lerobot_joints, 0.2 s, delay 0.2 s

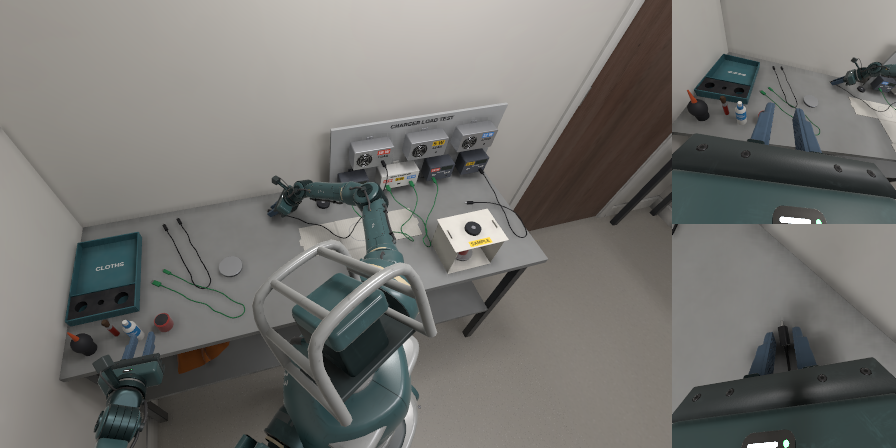R joints 80 59 -112 58 -48 27 -42, 612 -484 16, 61 18 -77, 29 -96 0, 25. L joints 119 71 -123 129 -119 16 36, 476 148 274, 64 -67 -38, -72 -70 1, 27. Torso joints 377. Base. Camera -48 211 1139, 30 -54 -79, -85 -52 3
{"right_j1.pos": 80.1, "right_j2.pos": 59.1, "right_j3.pos": -112.1, "right_j4.pos": 57.8, "right_j5.pos": -48.2, "right_j6.pos": 26.8, "right_j7.pos": -42.2, "right_grip.pos": 23, "left_j1.pos": 119.4, "left_j2.pos": 71.3, "left_j3.pos": -122.7, "left_j4.pos": 129.2, "left_j5.pos": -118.6, "left_j6.pos": 15.5, "left_j7.pos": 35.7, "left_grip.pos": 24, "t1.pos": 376.7, "forward.pos": 0.0, "left.pos": 0.0, "turn_left.pos": 0.0}

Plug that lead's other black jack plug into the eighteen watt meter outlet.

{"right_j1.pos": 79.4, "right_j2.pos": 58.9, "right_j3.pos": -111.5, "right_j4.pos": 57.3, "right_j5.pos": -47.6, "right_j6.pos": 26.7, "right_j7.pos": -42.9, "right_grip.pos": 0, "left_j1.pos": 119.3, "left_j2.pos": 71.1, "left_j3.pos": -122.7, "left_j4.pos": 129.1, "left_j5.pos": -118.6, "left_j6.pos": 15.5, "left_j7.pos": 35.7, "left_grip.pos": 24, "t1.pos": 376.5, "forward.pos": 0.0, "left.pos": 0.0, "turn_left.pos": 0.0}
